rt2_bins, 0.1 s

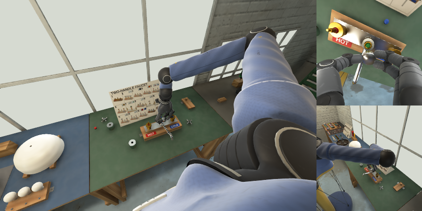R 551 -402 138, 0 0 -100, 13 -99 0, 25, tips 0 -27 159, 15 21 161, -15 21 160. Base. Camera 123 -55 845, 58 -40 -71, -57 -82 0

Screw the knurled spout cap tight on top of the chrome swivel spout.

0 134 130 126 128 128 128 238 128 128 128 128 128 128 128 128 128 128 128 128
